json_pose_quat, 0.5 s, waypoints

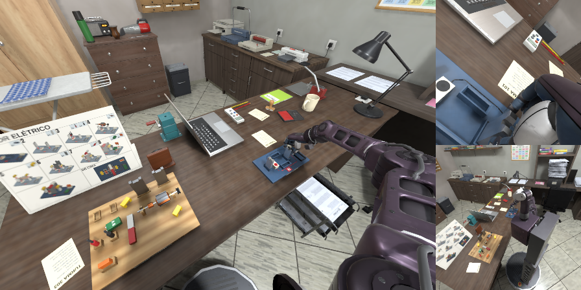R 536 -454 73, -3 2 -100, 94 33 -2, 16, tips 13 19 105, 13 57 106, 6 37 53, -8 33 49, -17 33 44. Base. Head -13 46. Camera 129 -21 613, 68 -15 -72, -22 -98 0
{"arm": {"position": [0.536, -0.454, 0.073], "rotation": [0.017, -0.579, -0.815, 0.001], "gripper": 0.016, "thumb": [0.013, 0.019, 0.105], "index": [0.013, 0.057, 0.106], "middle": [0.006, 0.037, 0.053], "ring": [-0.008, 0.033, 0.049], "little": [-0.017, 0.033, 0.044]}, "base": [0.000, 0.000, 0.000], "head": [-0.219, 0.799]}

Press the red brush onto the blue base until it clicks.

{"arm": {"position": [0.536, -0.453, 0.100], "gripper": 0.025, "thumb": [0.013, 0.013, 0.105], "index": [0.012, 0.065, 0.105], "middle": [0.006, 0.037, 0.061], "ring": [-0.008, 0.034, 0.053], "little": [-0.018, 0.033, 0.048]}}
